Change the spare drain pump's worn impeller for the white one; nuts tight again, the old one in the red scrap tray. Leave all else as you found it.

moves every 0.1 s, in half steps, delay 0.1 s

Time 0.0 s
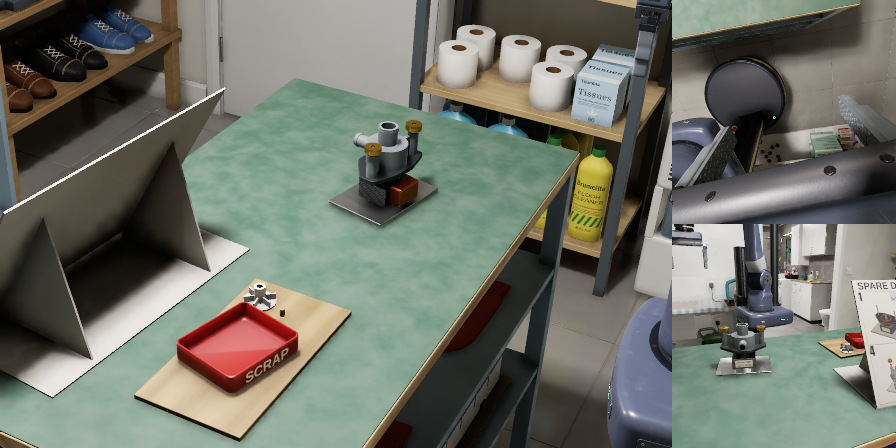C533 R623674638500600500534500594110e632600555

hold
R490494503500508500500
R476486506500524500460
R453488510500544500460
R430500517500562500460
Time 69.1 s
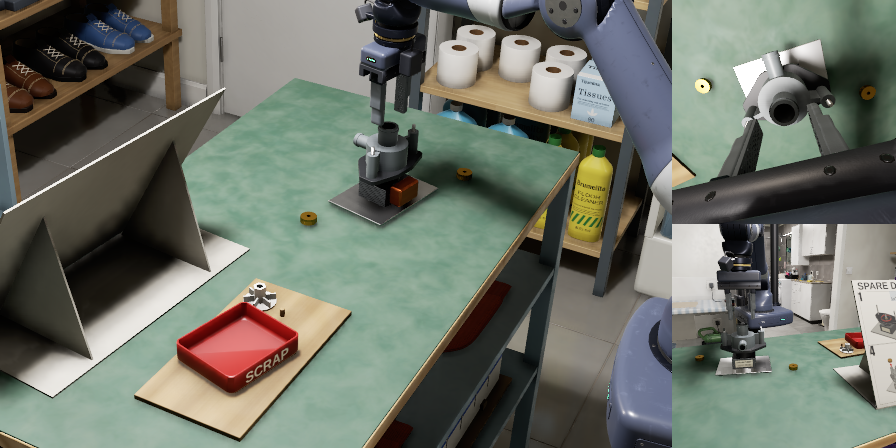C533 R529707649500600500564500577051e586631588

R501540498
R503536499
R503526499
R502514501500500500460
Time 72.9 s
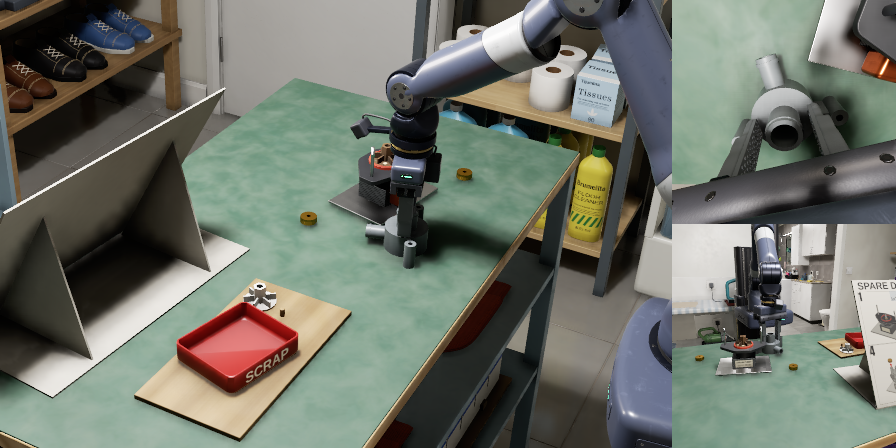C533 R536735613501600500517500599051e586621574

R500428504499504502500
R499418515500508500480
R492428550500520500500
R484444588500534500500
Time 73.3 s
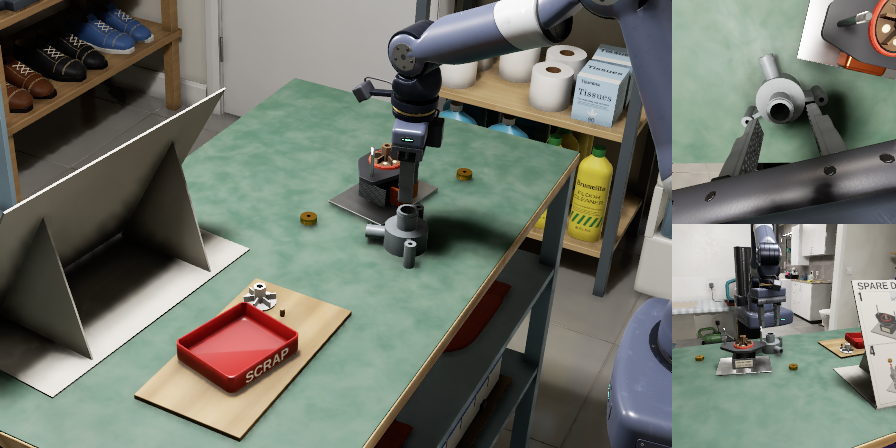C533 R535719616500600500522500598045e591616571

R481462610500540500500
R481474610500540500500
R482484600500542500500
R487494576502538501500
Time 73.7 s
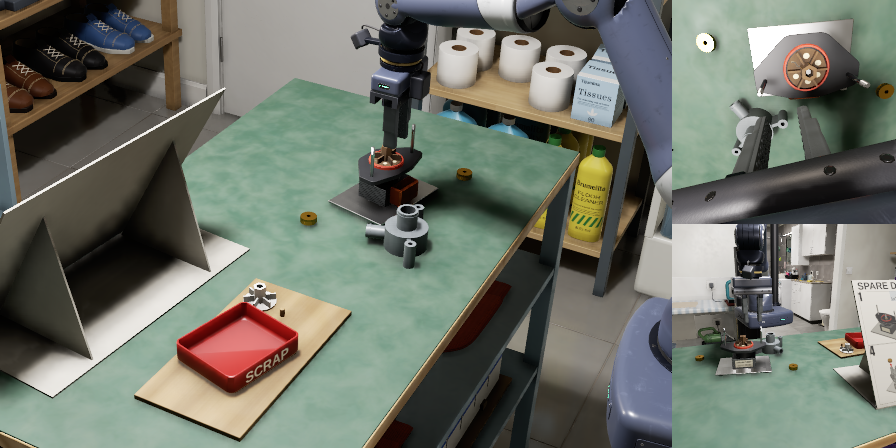C533 R531711639500600499550501587031e588624582

R492502546502526501500
R496506522502514501500
R499504508
hold
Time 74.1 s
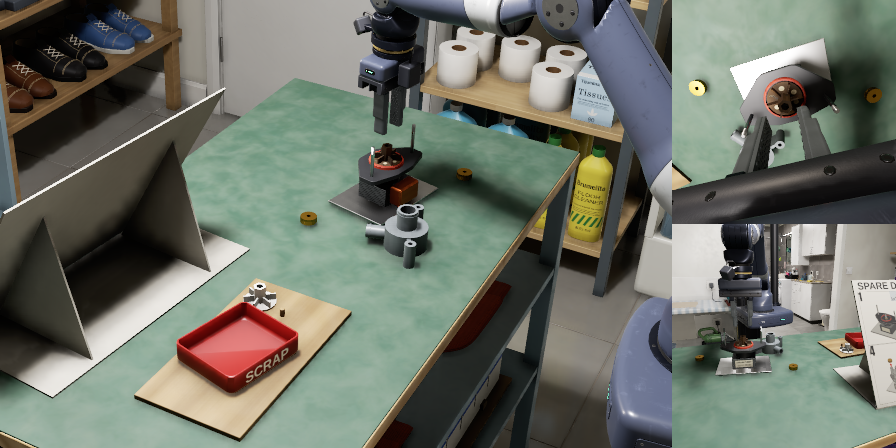C533 R529712648500600500564500577031e585632589

hold
R503516499
R503534499
R503542499
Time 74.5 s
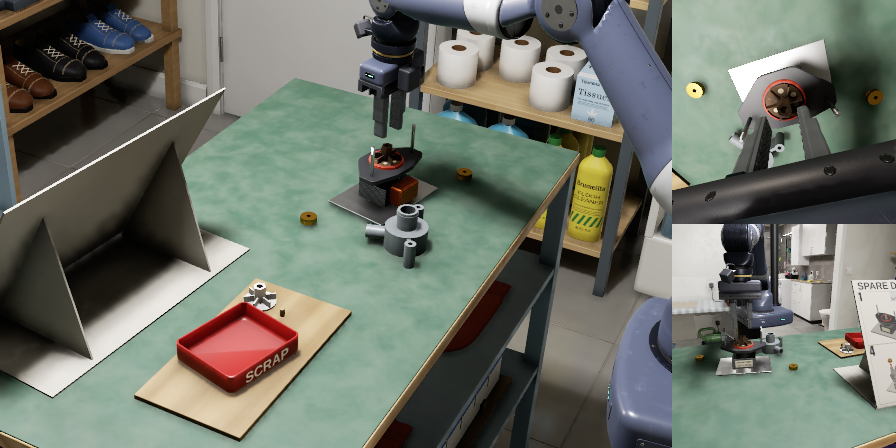C533 R529715649500600500564500577031e585633589

R501540498
R501530498
R501516498500500500470
R503506499
